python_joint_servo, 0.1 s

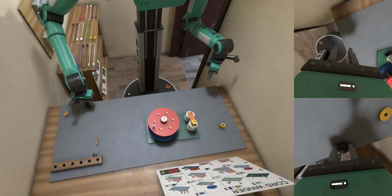R joints -27 48 -6 101 -138 66 30, 294 -483 25, 0 0 -100, -29 -96 0, 36. L joints -17 2 0 123 2 -106 55, 338 259 132, 0 0 -100, 82 -58 0, 35. Torso joints 846. Base. Camera 872 -260 851, -54 14 -83, 24 97 0
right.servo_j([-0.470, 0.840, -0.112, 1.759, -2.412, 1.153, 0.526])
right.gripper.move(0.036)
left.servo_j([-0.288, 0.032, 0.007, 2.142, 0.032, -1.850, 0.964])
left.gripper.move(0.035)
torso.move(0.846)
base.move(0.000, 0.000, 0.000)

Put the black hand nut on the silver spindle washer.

right.servo_j([-0.472, 0.844, -0.098, 1.792, -2.410, 1.184, 0.521])
right.gripper.move(0.023)
left.servo_j([-0.289, 0.032, 0.008, 2.139, 0.032, -1.847, 0.964])
torso.move(0.847)
